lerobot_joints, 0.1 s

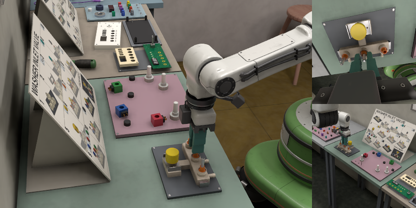R joints -55 66 97 67 -70 -75 9, 848 138 63, 0 0 -100, -42 -91 0, 16. Torso joints 553. Base. Camera 1449 757 744, -51 -66 -55, -80 60 2
{"j1.pos": -55.0, "j2.pos": 65.7, "j3.pos": 96.7, "j4.pos": 66.9, "j5.pos": -69.8, "j6.pos": -74.8, "j7.pos": 8.7, "grip.pos": 17, "t1.pos": 553.3, "forward.pos": 0.0, "left.pos": 0.0, "turn_left.pos": 0.0}

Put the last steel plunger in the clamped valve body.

{"j1.pos": -55.3, "j2.pos": 67.4, "j3.pos": 97.6, "j4.pos": 68.2, "j5.pos": -71.4, "j6.pos": -75.0, "j7.pos": 7.9, "grip.pos": 17, "t1.pos": 553.4, "forward.pos": 0.2, "left.pos": 0.0, "turn_left.pos": 0.0}
